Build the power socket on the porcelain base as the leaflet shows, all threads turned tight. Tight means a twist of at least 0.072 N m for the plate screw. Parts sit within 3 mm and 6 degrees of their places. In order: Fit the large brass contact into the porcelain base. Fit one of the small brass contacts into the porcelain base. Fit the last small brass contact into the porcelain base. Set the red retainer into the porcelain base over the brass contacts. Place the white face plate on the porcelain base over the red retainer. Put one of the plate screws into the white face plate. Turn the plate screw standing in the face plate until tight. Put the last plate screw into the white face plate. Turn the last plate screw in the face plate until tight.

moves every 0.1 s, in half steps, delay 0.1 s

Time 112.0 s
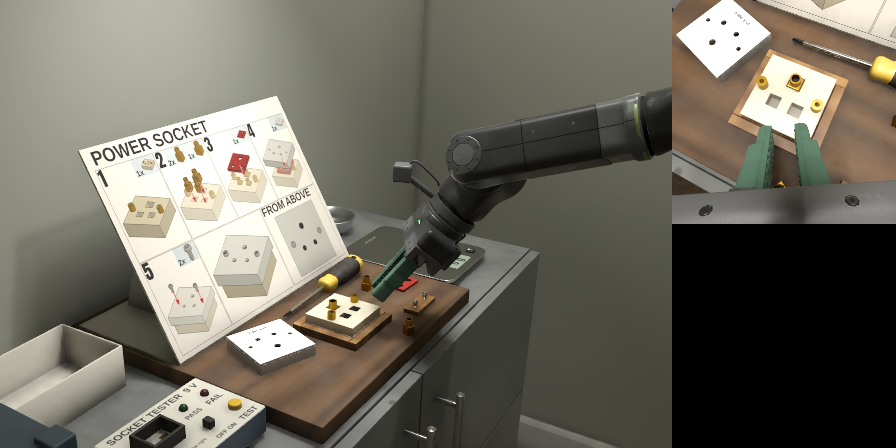C521 R521616482439579505508500600017e618522431

R553524487499524498500
R509534497501512497500
R494526500
R498506501500500500500
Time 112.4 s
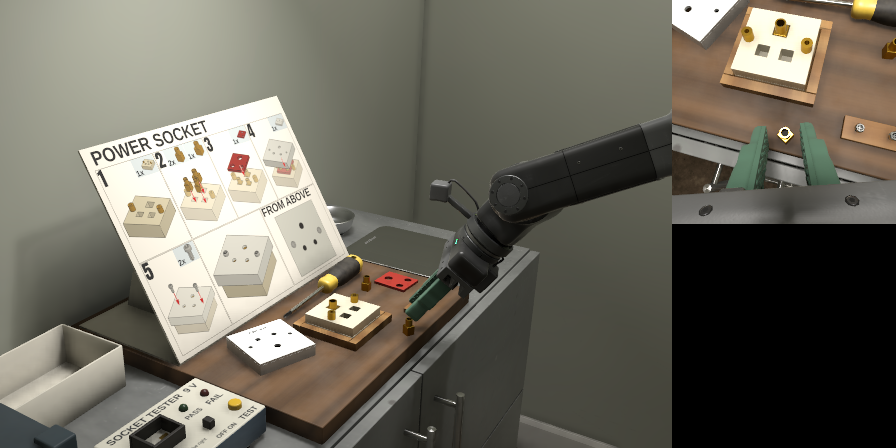C521 R530622479441580515523499597026e625518426

hold
hold
R496506501
R492512503
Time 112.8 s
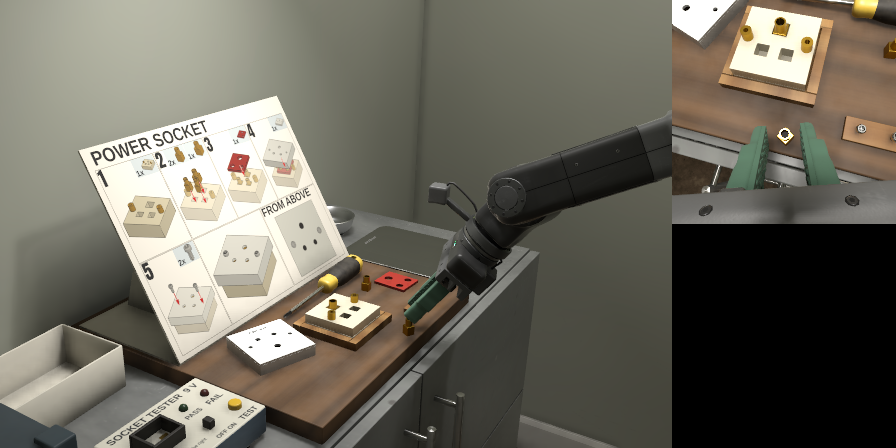C521 R530622480441579514523500597026e624519426

R491514503
R492510503
hold
R500502500500502500500
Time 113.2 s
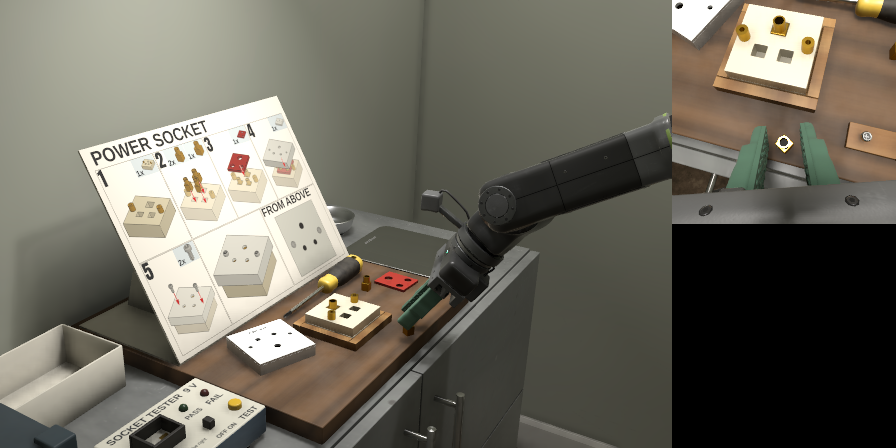C521 R528625480441579514523500597026e621520428

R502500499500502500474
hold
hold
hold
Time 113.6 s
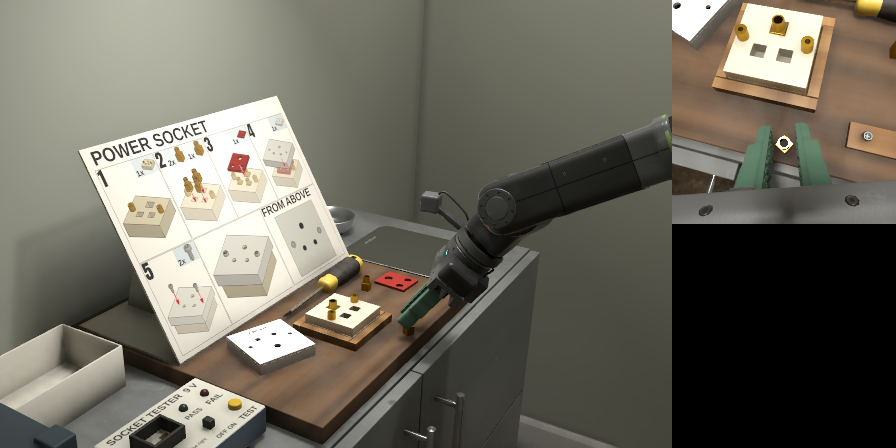C521 R528625480441579515524500597009e621520428

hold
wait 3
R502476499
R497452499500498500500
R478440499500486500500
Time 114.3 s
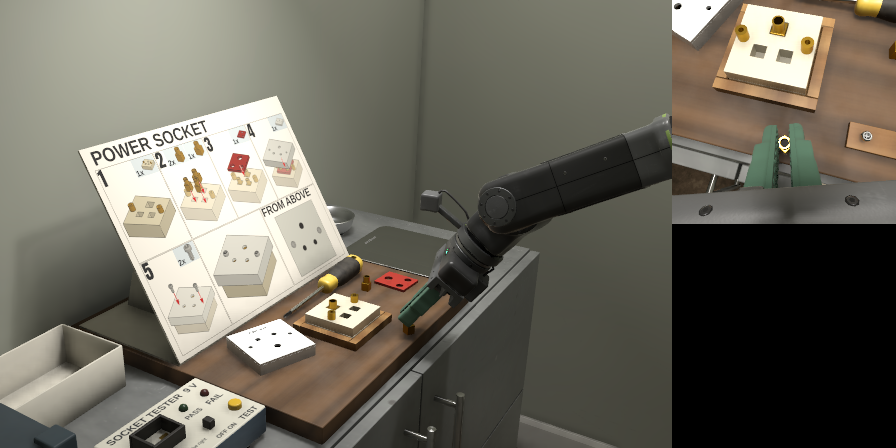C521 R528623480441580515524500597009e622520427

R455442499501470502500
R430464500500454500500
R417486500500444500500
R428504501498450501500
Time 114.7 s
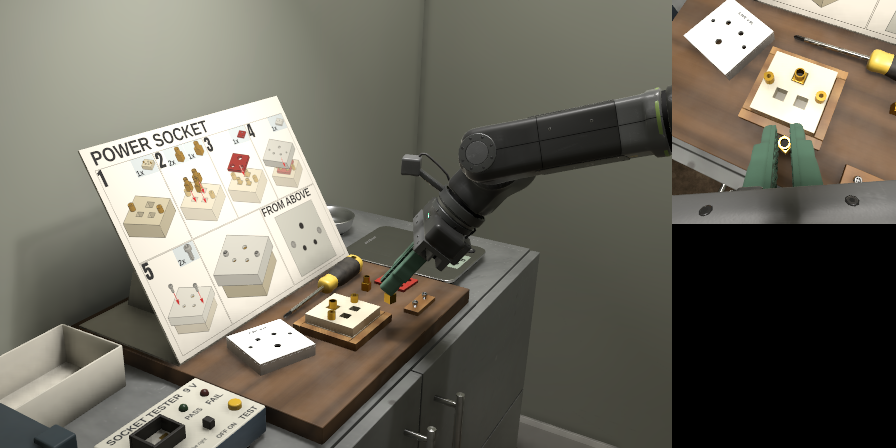C521 R518612480439580502503499600010e620521430

R449510500499464503500
R471516498501480502500
R489522500500492500500
R500514500
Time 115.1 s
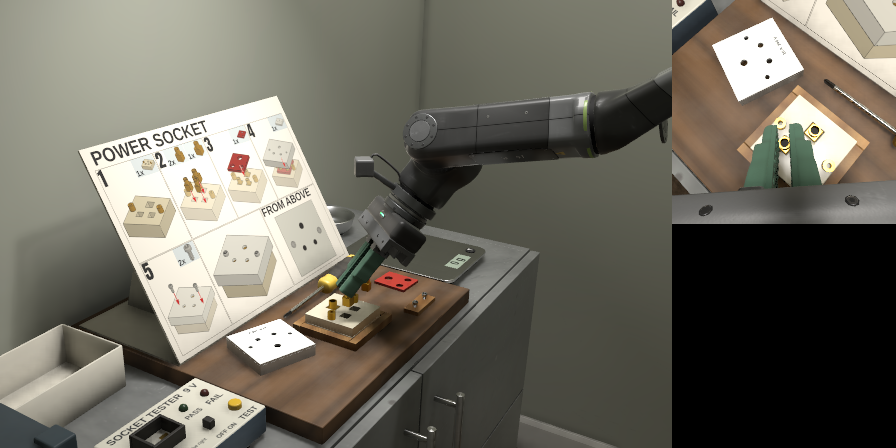C521 R506615480441579485475499597009e608528437

hold
hold
hold
R502500499
R502502499
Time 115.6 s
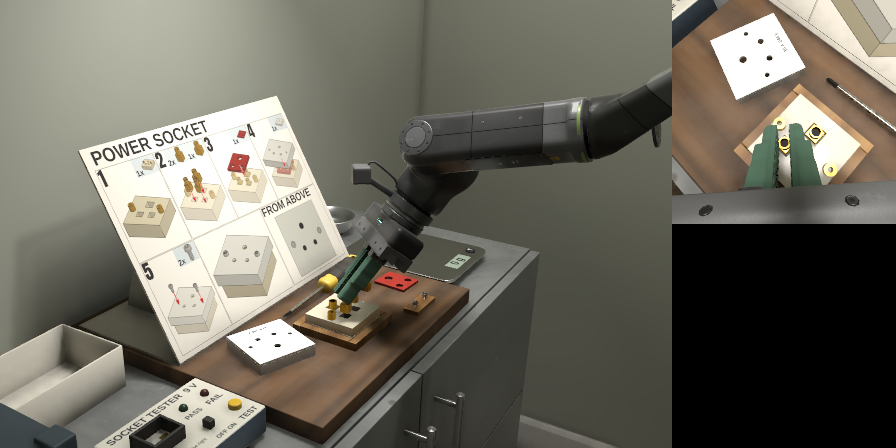C521 R506617480441580484474500596009e607529438

R502504499500502500500
R502506499
R502504499
R502504499
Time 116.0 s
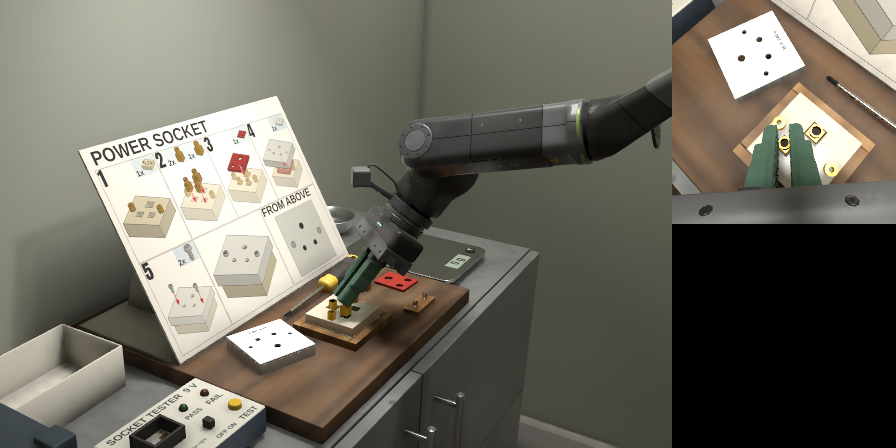C521 R506618480441580485475500597009e607529438

R502504499
R502506499
R502506499
R502506499
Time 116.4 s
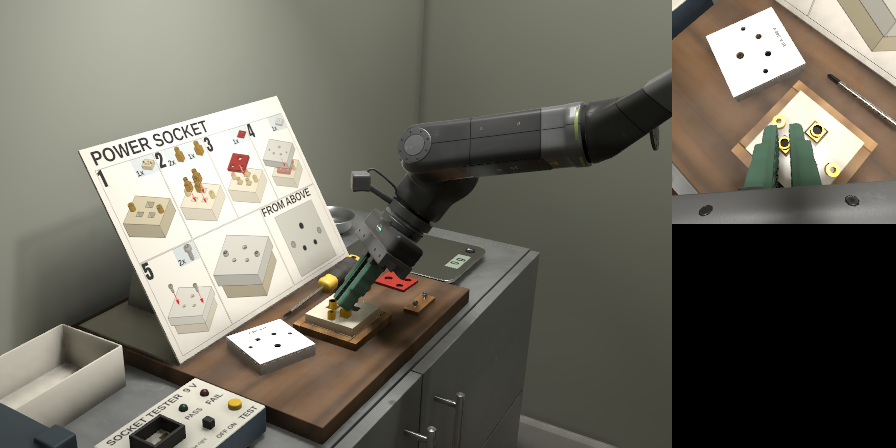C521 R506619480441580485475500597009e606529438

R502508499
R502508499
R502504499
R502502499
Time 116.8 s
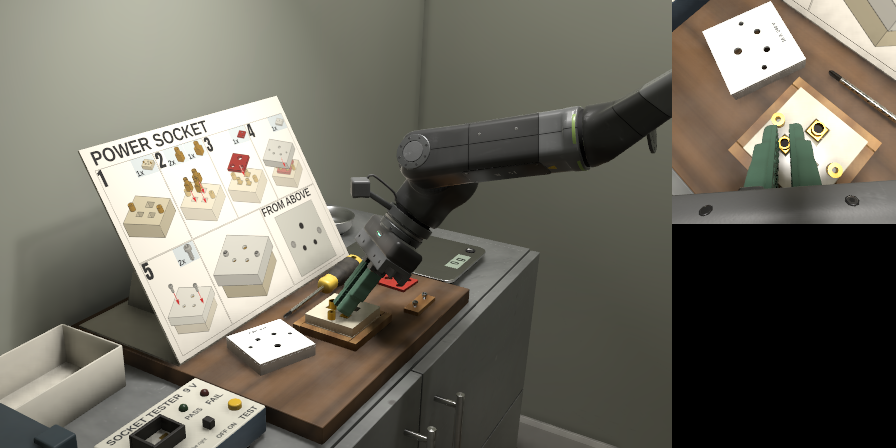C521 R506622480441580485475500597009e605530439

R502502499501500502510
R502502499500500500507
hold
R502500499500500500500
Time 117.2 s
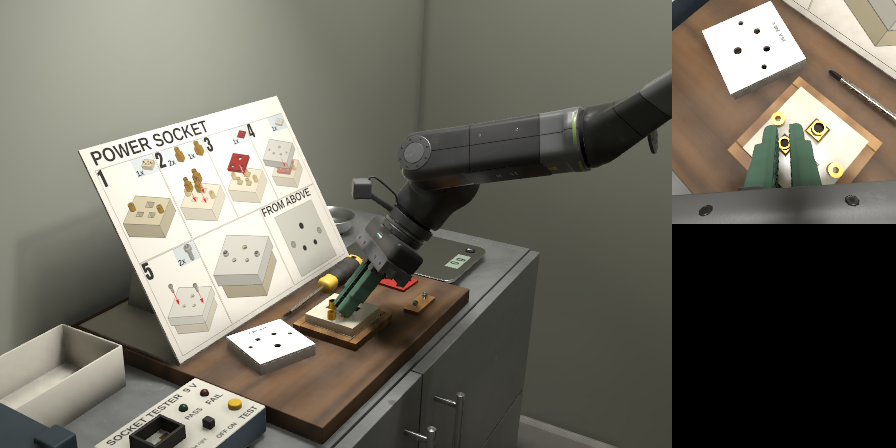C521 R506622480441579485475500597014e605530439

hold
hold
hold
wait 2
R502486499
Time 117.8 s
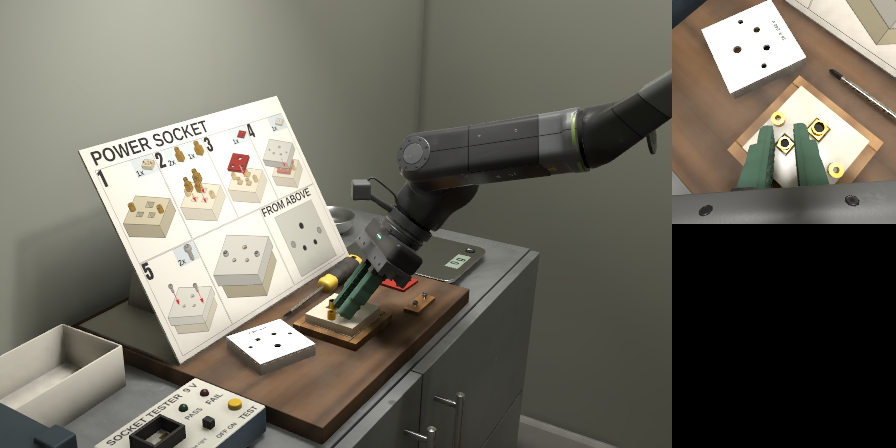C521 R506622480441579485475500597016e605530439

R503476503
R510470516500504500500
R517472534501508502500
R530482564499514503500
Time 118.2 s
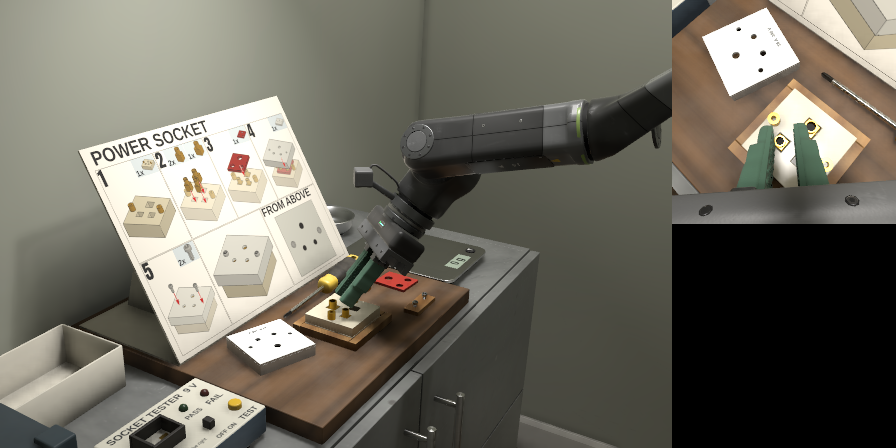C521 R507617483441579486477500597016e607529438

R542492587499520503510
R546498598499524504500
R546500596499524504500
R536508587501522504500
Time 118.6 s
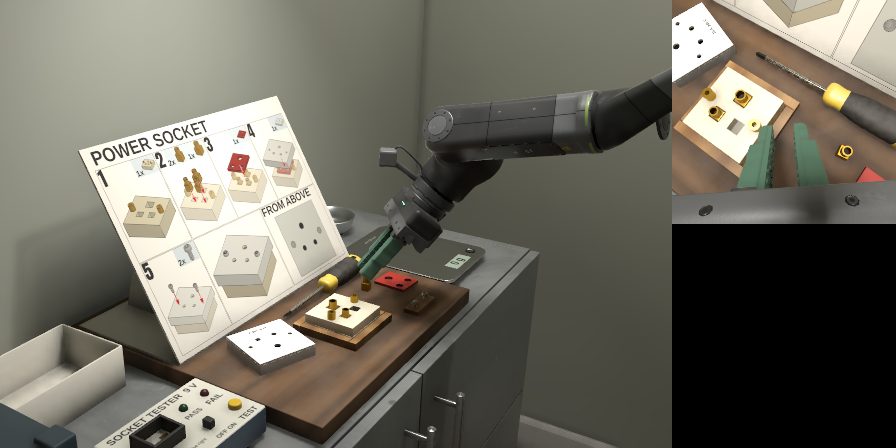C521 R515616502437578495492500600016e611528444

R519516570501518502500
R499524539
R488526513
R489516500
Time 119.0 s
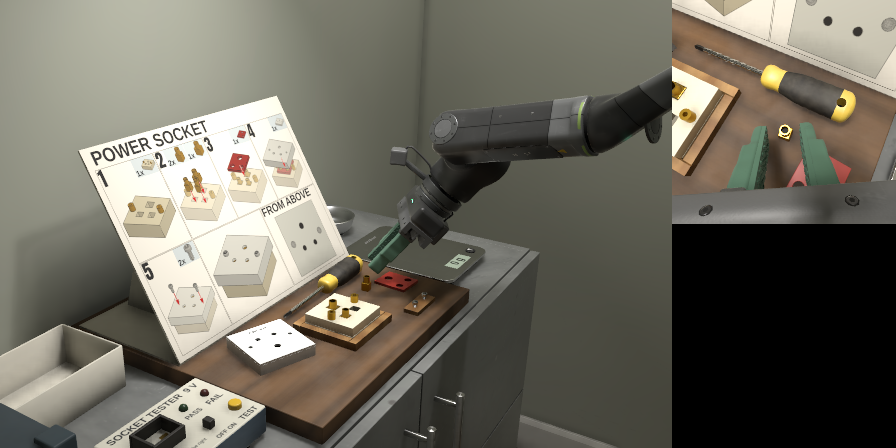C521 R518620514436577501502500600026e610531450

hold
R502498499
hold
R502500499
R497504499
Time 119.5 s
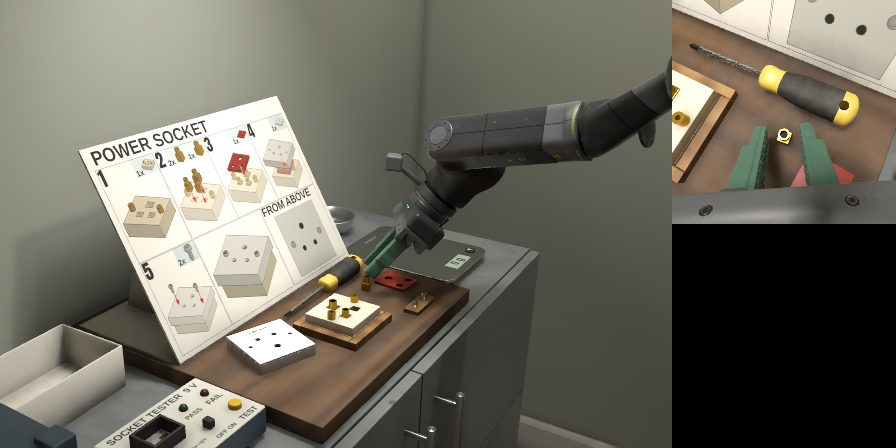C521 R517622514436577501502500600026e609532451

R493510498501498502500
R491512499
R491510499500498500500
R495506498
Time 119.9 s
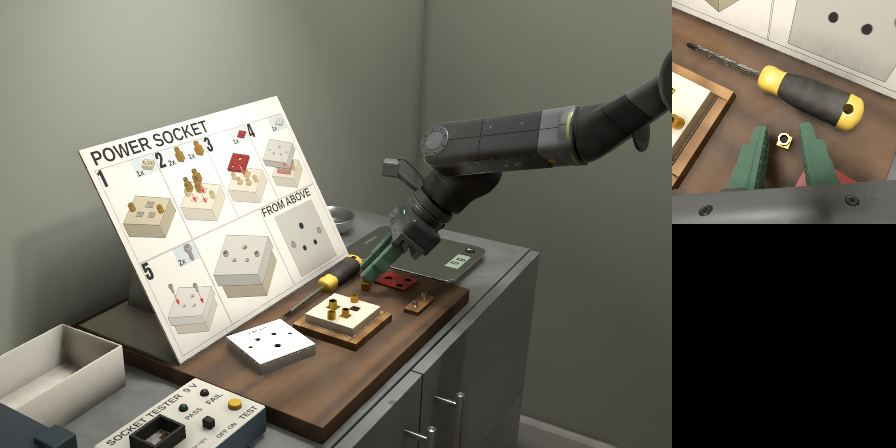C521 R515624514436577501501500600026e607534452

R500502500500498500500
hold
hold
hold
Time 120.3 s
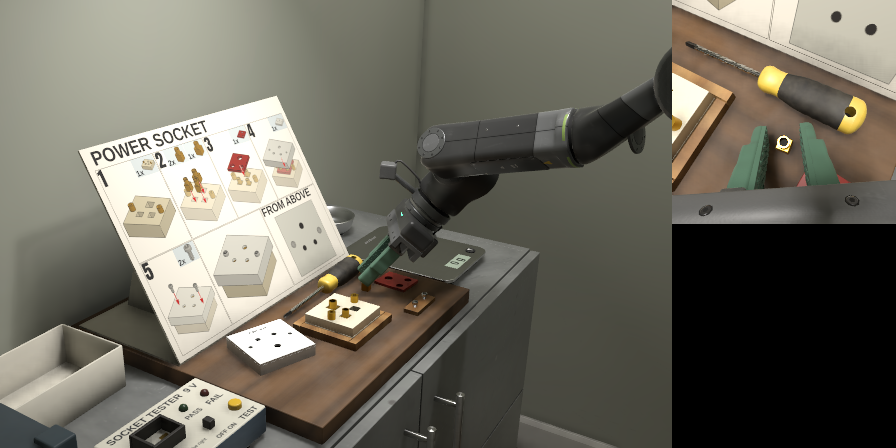C521 R514625514436577500500500600026e606534453

R501498497500500500474
hold
hold
hold
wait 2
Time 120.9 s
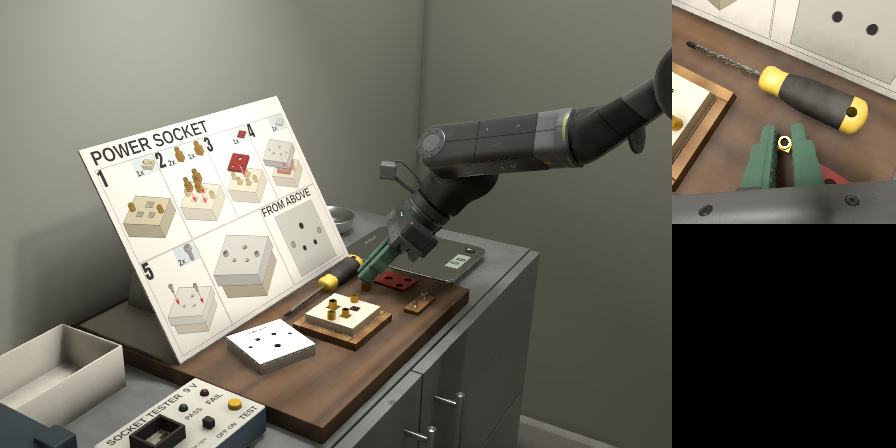C521 R514625514436577500500500600009e606534452

hold
hold
R502472499
R501444496
R495436468500504500500
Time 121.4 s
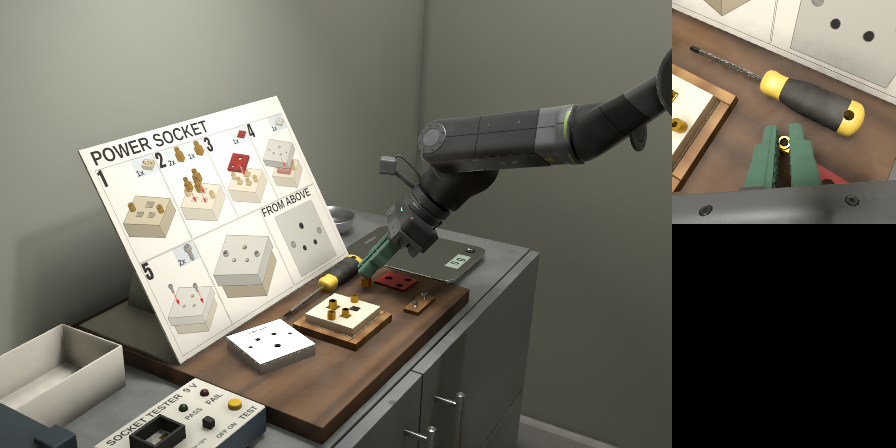C521 R514621514436577500500500600008e607534452

R489448436500506500500
R484468410502508499500
R482488398500510500500
R484502410500508500500
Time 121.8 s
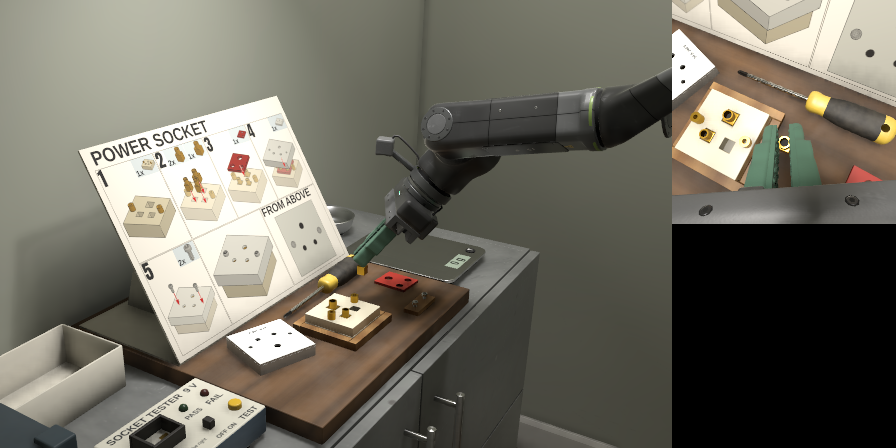C521 R511612499436577504505499600008e611527442

R490510433500504500500
R494520462498502501500
R498522482
R502516495
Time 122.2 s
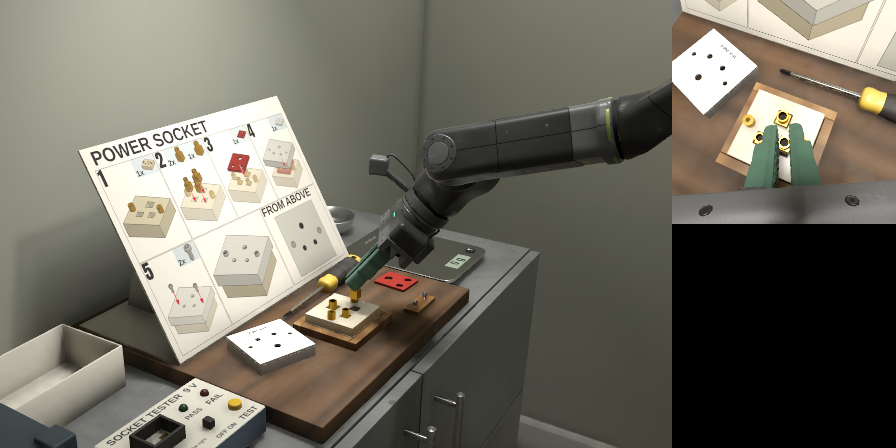C521 R509615487436577505508500600008e612525434

R502504499
hold
hold
R502498499503502501500
R502500499
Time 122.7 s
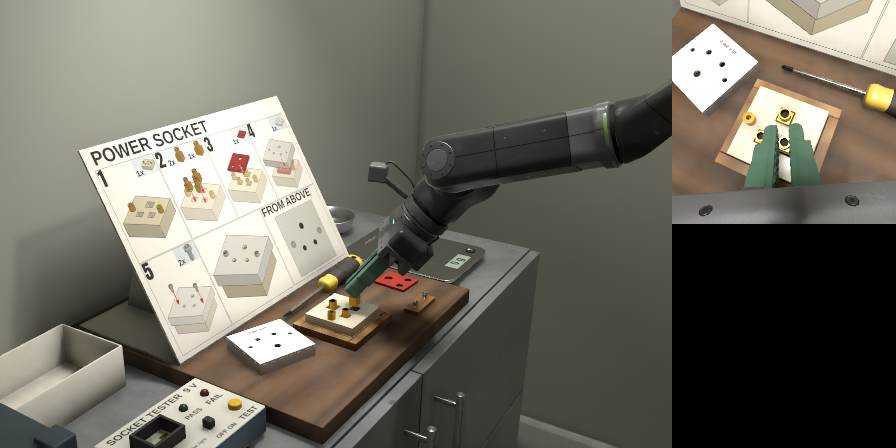C521 R509617486436577505508500600008e611525434

R504504499500502500500
R504506499
R502504499
R502502499
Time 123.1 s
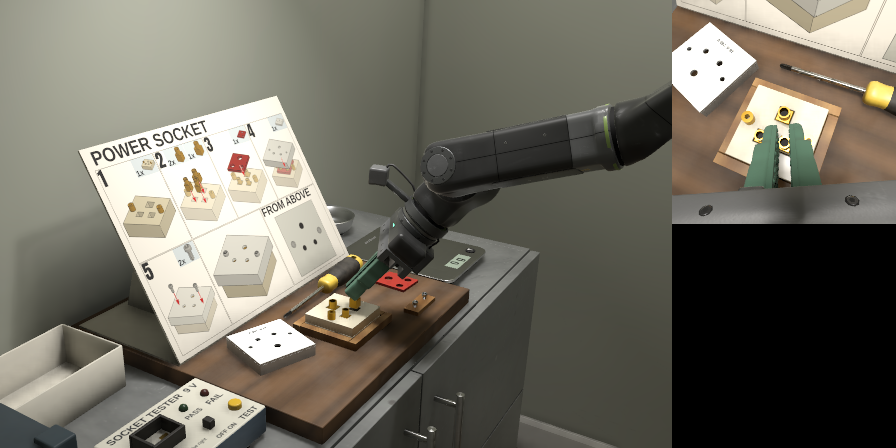C521 R509618486436577507510500600008e611525434

R502504499
R502506499
R502506499
R502506499
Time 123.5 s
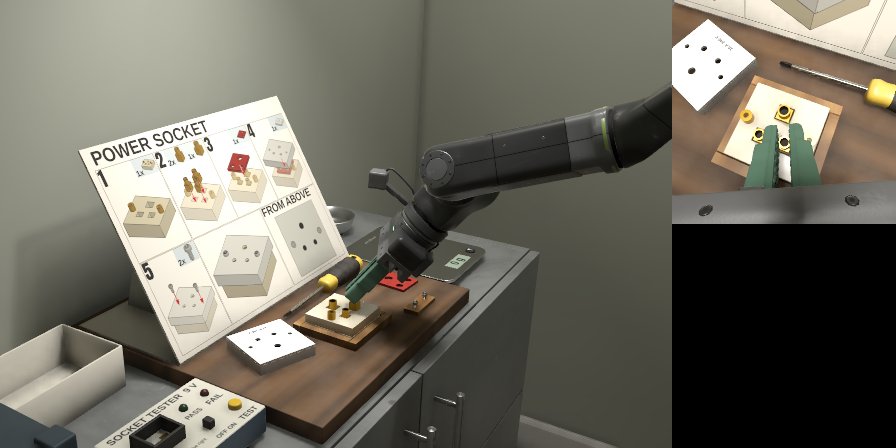C521 R509619486436577507510500600008e610526434

R502508499
R502508499
R502504499
R504502499
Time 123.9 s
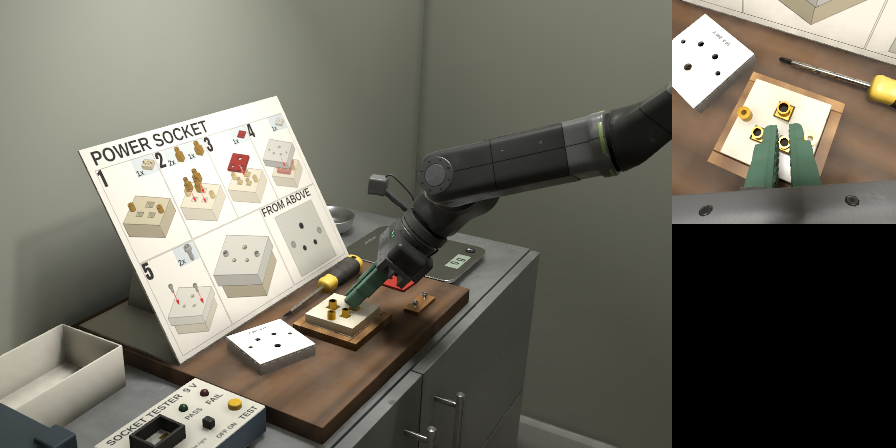C521 R509622486436577507510500600008e609526435

R504500499500500500510
R502498499500500500504
hold
hold
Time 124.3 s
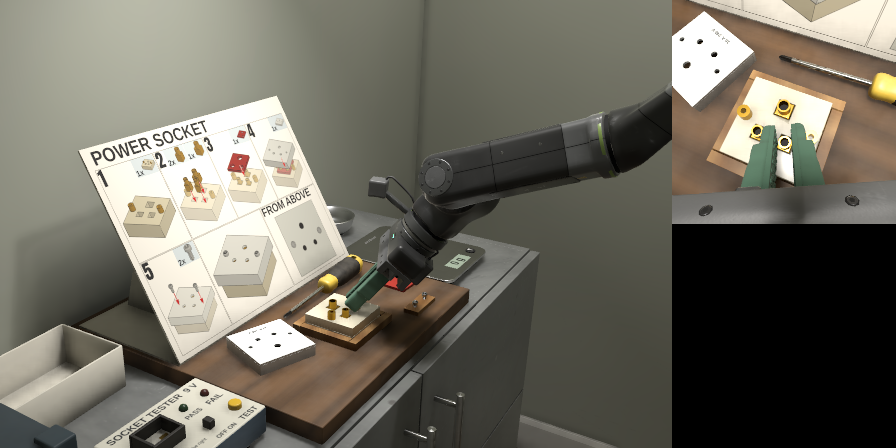C521 R509622486436577506510500600016e609526435

hold
R502498499
hold
hold
hold
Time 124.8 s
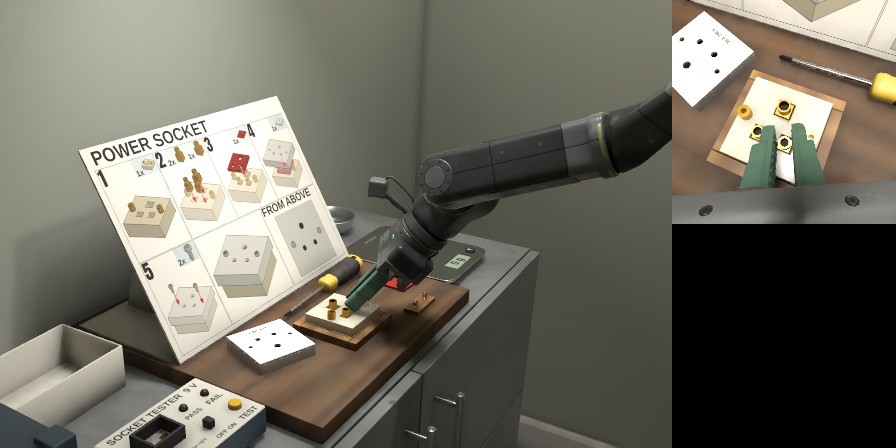C521 R509622486436577506510500600012e609526435

R504486499
R504474499499498498500
R508470504499484492500
R514476510500466483500
R523488517504444471500
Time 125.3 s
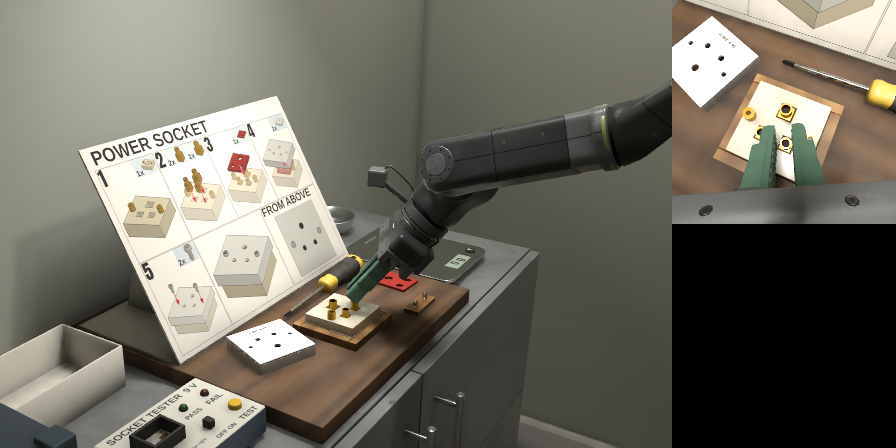C521 R510618486438579503505500600012e611526435

R532498523509424461540
R538502529514416457540
R540502532521414458540
R539502537529412464540
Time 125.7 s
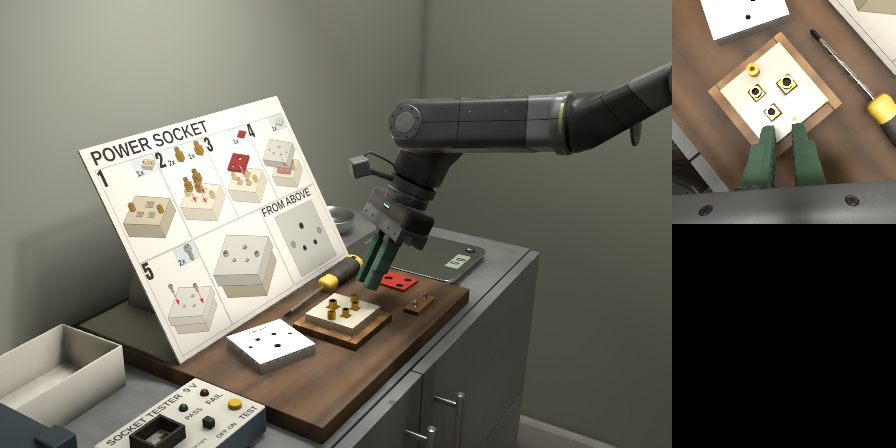C521 R516617491466593483454499589022e603533443

R536502540535412468500
R533500543540414475500
R529500545544414480500
R526498548547412489500
